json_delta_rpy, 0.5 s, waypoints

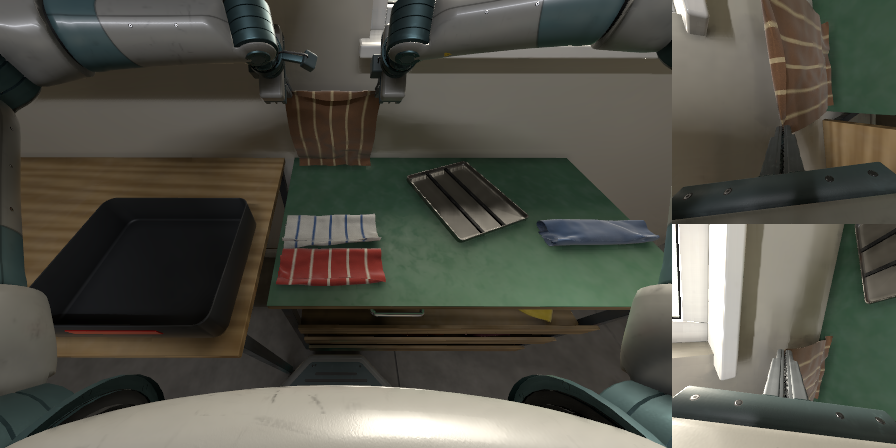R 782 -117 295, 77 0 -64, -64 0 -77, 3. L 783 133 294, 77 0 -64, -64 0 -77, 2. Base. Head 0 52. Camera 131 0 553, 61 0 -79, 0 -100 0

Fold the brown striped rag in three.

{"right": {"position": {"x": -67.7, "y": 0.1, "z": -40.1}, "rotation": {"roll": 0.0, "pitch": 14.1, "yaw": 0.1}, "grip": 0.04}, "left": {"position": {"x": -67.9, "y": 0.0, "z": -39.6}, "rotation": {"roll": -0.1, "pitch": 14.1, "yaw": -0.1}, "grip": 0.00}, "base": {"forward": 0.1, "left": -0.2, "turn_left": 0.0}, "head": {"pan": 0.2, "tilt": 0.0}}
